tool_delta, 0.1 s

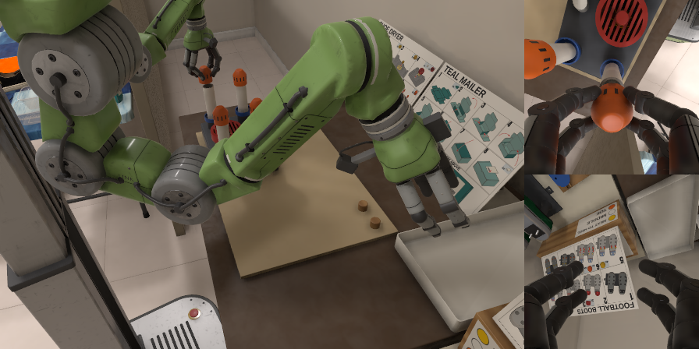R 224 398 392, 56 82 -11, 18 1 98, 60, tips 18 -38 147, 18 38 147, -18 38 147, -18 -38 147. L -221 569 1194, 0 100 0, -78 0 -63, 22, tips 19 19 145, 18 -19 145, -18 -19 145, -18 21 145. Base. Camera 839, -4 65 76, 100 6 0

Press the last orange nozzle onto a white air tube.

R500500500500500500501t500500500i500500500m500500500r500500500 L504499503501496500485t499473486i502539477m502539478r502459476
